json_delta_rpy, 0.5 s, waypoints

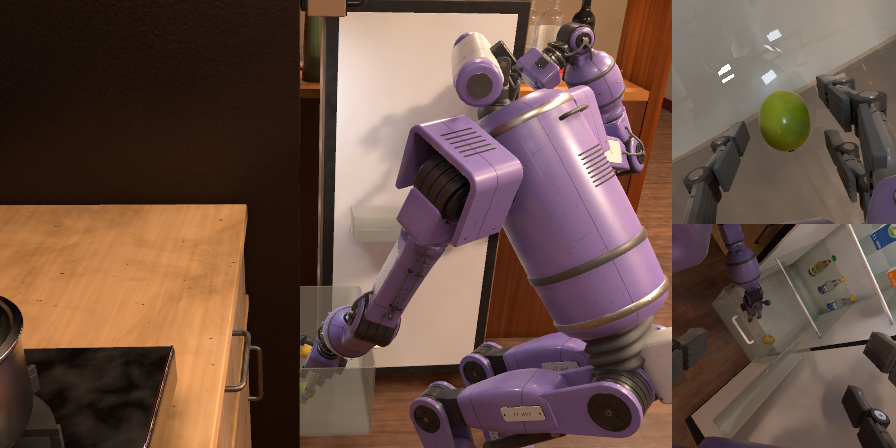R 303 -285 817, 42 60 -68, 88 -9 47, 128. L 587 69 37, 38 5 -92, 45 -88 13, 72. Camera -443 1167 1239, 59 -69 -42, -75 -66 2

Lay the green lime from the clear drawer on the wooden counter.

{"right": {"position": {"x": -0.1, "y": 0.0, "z": -0.1}, "rotation": {"roll": 0.1, "pitch": 0.0, "yaw": 0.1}}, "left": {"position": {"x": 1.3, "y": 1.0, "z": -7.1}, "rotation": {"roll": 0.0, "pitch": 0.6, "yaw": -0.1}, "grip": 0.29}}
